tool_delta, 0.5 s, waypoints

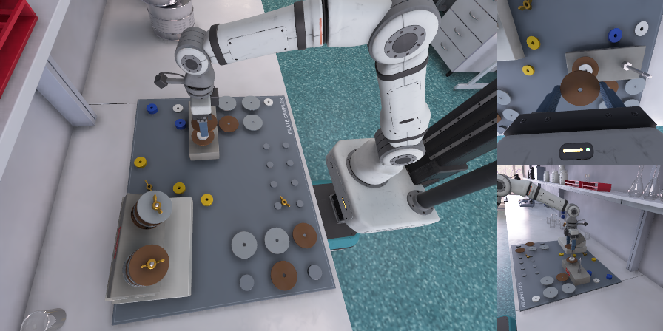R -78 534 414, 0 100 0, -13 0 99, 75. Base. Camera 710, 9 89 45, 99 -10 0

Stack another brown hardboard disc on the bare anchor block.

R510515503499500500489 B500500500
